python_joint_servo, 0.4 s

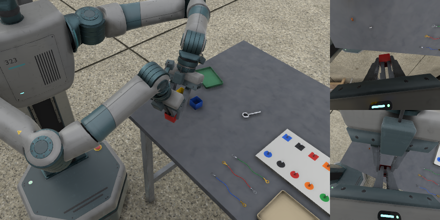R joints 79 -17 -71 80 -98 87 -17, 447 342 138, -15 39 -91, 94 35 0, 10. L joints 75 84 -68 130 -76 73 155, 444 347 132, 15 -40 -90, 94 35 0, 39. Torso joints 622. Camera 1023 -113 915, -56 41 -72, 59 81 1
right.servo_j([1.373, -0.304, -1.232, 1.391, -1.717, 1.512, -0.294])
right.gripper.move(0.010)
left.servo_j([1.301, 1.466, -1.180, 2.264, -1.335, 1.282, 2.707])
left.gripper.move(0.039)
torso.move(0.622)

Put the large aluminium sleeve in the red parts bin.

right.servo_j([1.368, -0.304, -1.237, 1.392, -1.721, 1.507, -0.295])
right.gripper.move(0.000)
left.gripper.move(0.029)
